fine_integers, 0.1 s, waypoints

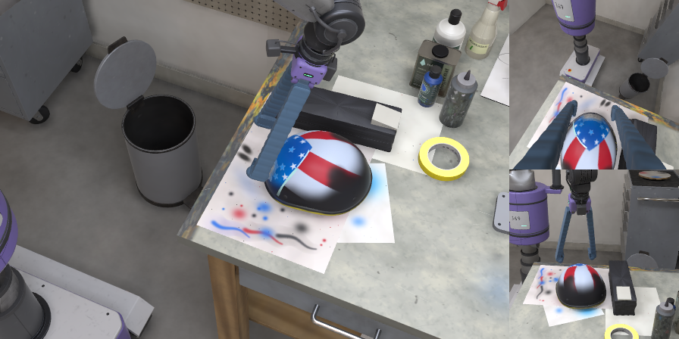R 603 404 928, -29 -9 -95, -29 96 0, 116. Camera 939 -399 2094, -23 52 -82, 92 40 0
60254,40423,92779,4182,-28091,675,11570

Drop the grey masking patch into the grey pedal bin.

60960,40310,88522,4107,-28127,663,11569
